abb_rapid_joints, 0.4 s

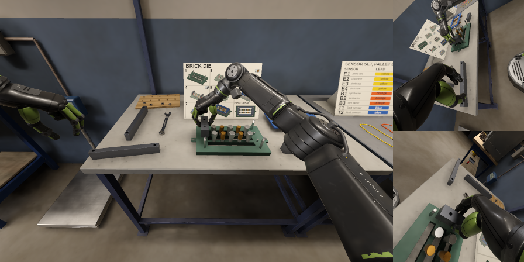R joints 89 13 -67 48 104 -85 -54, 591 -31 101, -1 0 -100, 1 100 0, 26, tips 15 27 124, 24 67 125, 5 67 126, -10 43 56, -22 42 51. L joints 135 78 -109 96 125 -85 -37, 406 363 199, 0 0 -100, -51 86 0, 29, tips 15 -24 124, 23 -69 126, 7 -69 125, -10 -40 66, -21 -39 60. Torso joints 311. Base. Camera 110 3 442, 78 0 -62, 0 -100 0
T_ROB_R: MoveAbsJ [88.9,13.1,-66.6,47.9,104.0,-84.7,-54.0], vmax, fine, tool0;
T_ROB_R: g_MoveTo 25.6;
T_ROB_R: Set_thumb [14.8,26.6,124.0];
T_ROB_R: Set_index [23.6,67.1,124.9];
T_ROB_R: Set_middle [5.1,67.2,125.5];
T_ROB_R: Set_ring [-10.0,43.0,56.2];
T_ROB_R: Set_little [-21.8,41.7,51.3];
T_ROB_L: MoveAbsJ [135.2,78.1,-109.2,96.0,125.1,-84.5,-37.0], vmax, fine, tool0;
T_ROB_L: g_MoveTo 29.4;
T_ROB_L: Set_thumb [14.5,-24.5,124.4];
T_ROB_L: Set_index [23.4,-69.0,125.8];
T_ROB_L: Set_middle [6.6,-68.8,125.0];
T_ROB_L: Set_ring [-9.9,-40.1,65.9];
T_ROB_L: Set_little [-21.0,-39.2,59.6];
Set_torso [311.2];
Set_base [0.0,0.0,0.0];

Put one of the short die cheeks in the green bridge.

T_ROB_R: MoveAbsJ [88.0,13.2,-66.7,48.4,103.6,-84.2,-54.1], vmax, fine, tool0;
T_ROB_R: g_MoveTo 10.9;
T_ROB_R: Set_thumb [18.3,63.6,107.1];
T_ROB_R: Set_index [21.6,47.8,118.1];
T_ROB_R: Set_middle [5.1,47.3,116.4];
T_ROB_R: Set_ring [-10.2,42.5,55.7];
T_ROB_R: Set_little [-21.1,40.8,52.1];
T_ROB_L: MoveAbsJ [135.3,78.3,-109.2,96.0,125.1,-84.6,-37.0], vmax, fine, tool0;
T_ROB_L: Set_thumb [14.7,-24.5,124.6];
T_ROB_L: Set_ring [-9.9,-40.0,65.7];
T_ROB_L: Set_little [-21.6,-39.3,59.1];
